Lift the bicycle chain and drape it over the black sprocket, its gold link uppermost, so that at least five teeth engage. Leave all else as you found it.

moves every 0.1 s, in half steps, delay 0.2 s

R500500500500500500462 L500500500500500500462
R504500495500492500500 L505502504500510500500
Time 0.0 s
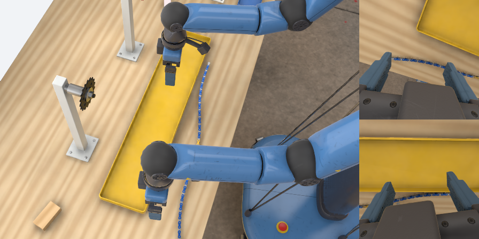C561 R505771437500600500512500599094e584711444 L497763334500600500512500599094e576714339

R509502486500478500500 L511506512500524500500
R515506479500464500500 L517512520500536500500
R522508474500452500500 L521516525500548500500
R524510471500448500500 L522518529500556500500
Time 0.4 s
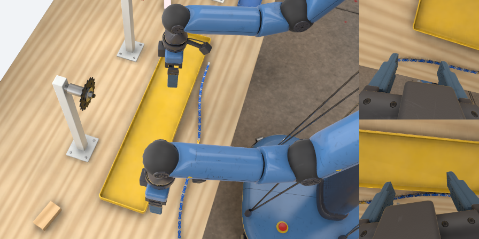C561 R506772435500600500500500600092e585712444 L498764335500600500524500597064e577715339

R523510470500446500500 L522518529500556500500
R523510470500446500500 L522518529500556500500
R520508470500448500500 L522518529500556500500
R521510468500448500500 L522518529500556500500
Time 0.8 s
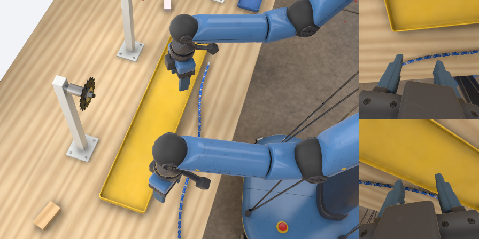C561 R511774429500600500461500592056e589714442 L503768342500600500561500579056e582717341

R523510470500446500500 L522518529500556500500
R523508470500446500500 L524518528500556500500
R523508470498448499500 L524518528500556500500
R523510470498448499500 L522518529500556500500
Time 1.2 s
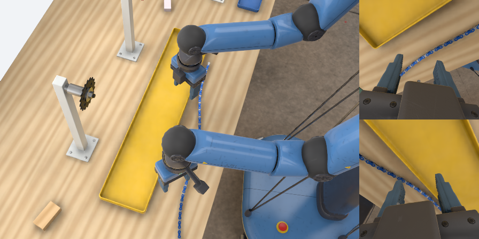C561 R516776422500600500427500569056e594716440 L508773348500600500589500545056e587719343

R522510471500446500500 L522518529500556500500
R522510471500446500500 L524518528500556500500
R523510470500446500500 L522518529500556500500
R520508473500454500500 L521516525501548498500
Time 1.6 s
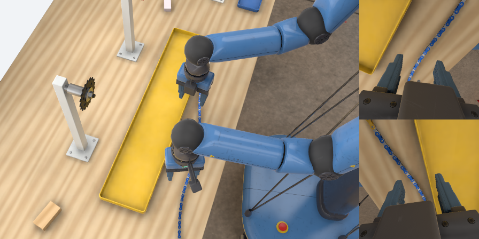C561 R520778416500600500408500538056e597717438 L512776354500600499600500509056e592721345

R514506480500466500500 L516512519501536498500
R507504488500480500500 L508506512500522500500
R504502495500492500500 L503502505
hold
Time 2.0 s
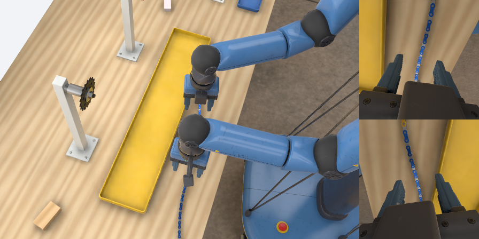C561 R525780411500600500400500505056e600718437 L517780359500600500596500473056e595722346

hold
R506514502500500500468 L504514501500500500468
R510528503 L507530504
R509538505 L509538505
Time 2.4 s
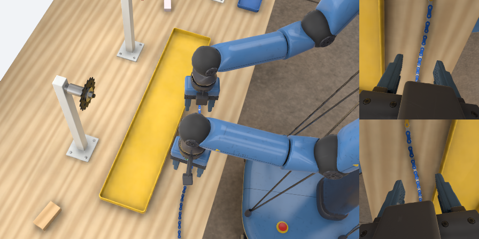C561 R525781410500600500400500501056e600718437 L517780360500600500595500469056e595722346

R506538502 L507538504
R504536501 L503536503502500501500
R502530501 L500530500
R500516500 L500516500
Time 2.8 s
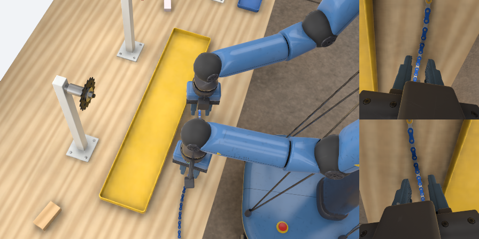C561 R527789411500600500400500501025e601719437 L519789361500600500595500469024e596722346

hold
hold
R500500500500500500476 L500500500500500500476
hold
hold
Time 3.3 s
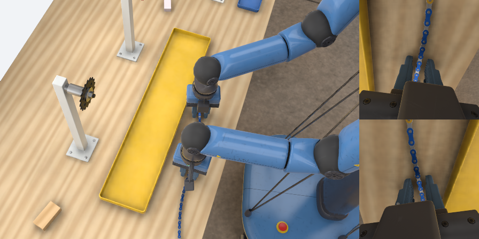C561 R527792411500600500400500501024e601719437 L519792361500600500595500469024e596722346

hold
hold
L500500500
hold
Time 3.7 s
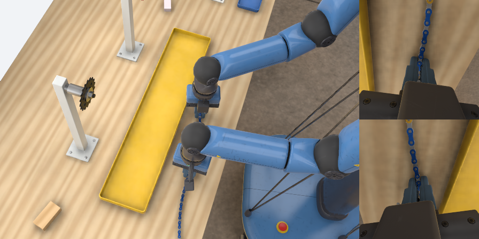C561 R527792411500600500400500501008e601719437 L519792361500600500595500469008e596722346

hold
R500492500 L500492500
R500482500500500503500 L500482500500500503500
R498472499503500515500 L499472502503500515500
R496462499504504529500 L496464502505498528500
R488454498503510534500 L486456498507494532500
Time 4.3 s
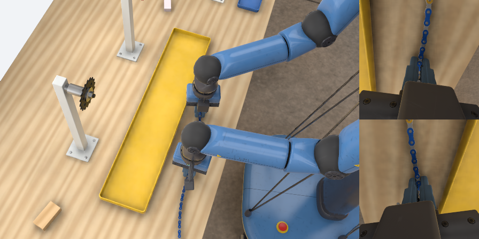C561 R527790411499600501400499501008e602719437 L518790361499600500595501469008e597722346

R477450496503514534500 L473452498509492533500
R467448496503516534500 L460448498510490532500
R461446496501514533500 L453446497510490532500
R457440495501514533500 L451440496511492530500
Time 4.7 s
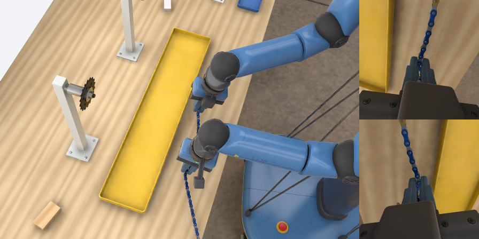C561 R525782410479598504402479505008e611722439 L516782361479598504594521472008e607724343

R457436495501516533500 L453436497511492530500
R457432495500516534500 L451432496513492532500
R455428494500514534500 L450428494515492531500
R452424491500512534500 L447424495515492531500
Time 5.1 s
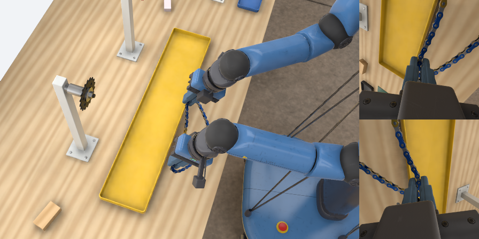C561 R515768409454588510414452517008e613723439 L504768360454588510586547482008e610725343

R450420492499512533500 L443420494515492531500
R448416490499512533500 L441416492517494530500
R445414491497512534500 L440414491517494530500
R445412488497512534500 L440412491517494530500
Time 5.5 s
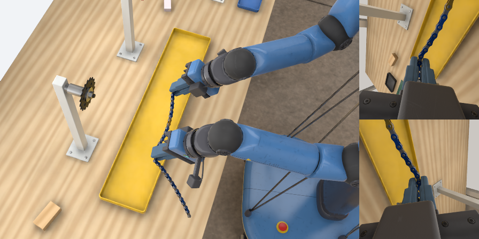C561 R504751408434573516431432526008e612722437 L493751359434573516573568494008e610725342

R448412487499510536500 L444410489518494528500
R451412487499510536500 L447412489520496530500
R453416487496510536500 L449418489520496530500
R459422486496508536500 L452422488520498530500
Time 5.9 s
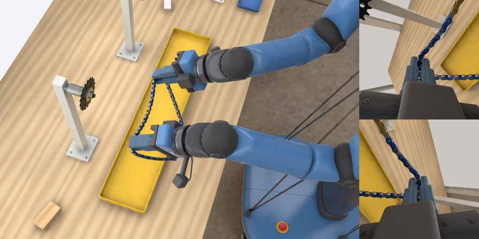C561 R492732405419554521454417532008e606720432 L479732357419554522556582507008e604724342

R463426485499508536500 L456426487521498528500
R464428483499506536500 L459428486521498528500
R469430484498506537500 L463430485521498528500
R473432482496506536500 L468432486522500529500
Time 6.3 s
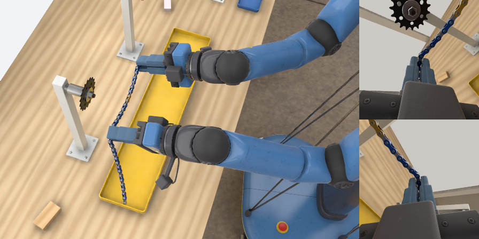C561 R482714402409531527480409537008e601717428 L469714354409531527537590521008e598722341

R477434484497504534500 L472436487522500526500
R483446486497502526500 L479446488517500517500
R489458488494500516500 L489458488511500509500
R495476493 L495476493506498505500
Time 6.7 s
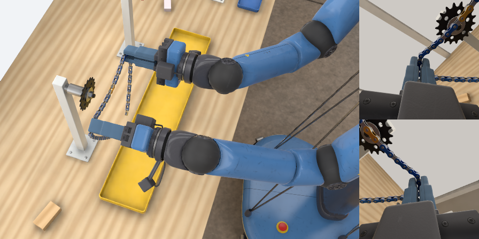C561 R476699398405506530507408540008e596714424 L461699351405506530517591537008e592721339

hold
hold
hold
hold
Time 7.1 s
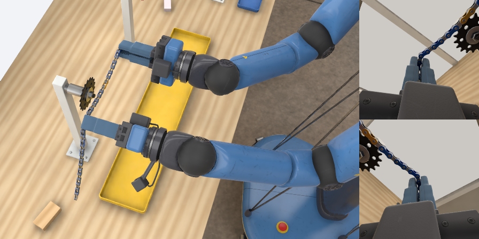C561 R474694396405500530513410542008e594712422 L459694349405500530513590542008e590720339

hold
hold
hold
R503498500
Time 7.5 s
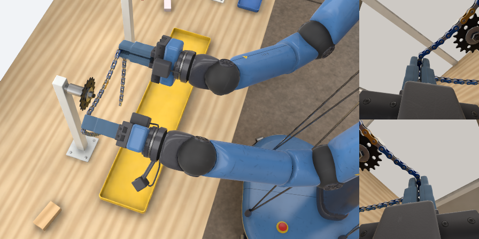C561 R474694396405500530513410542008e594712422 L459694349405500530513590542008e590720339

hold
hold
hold
hold
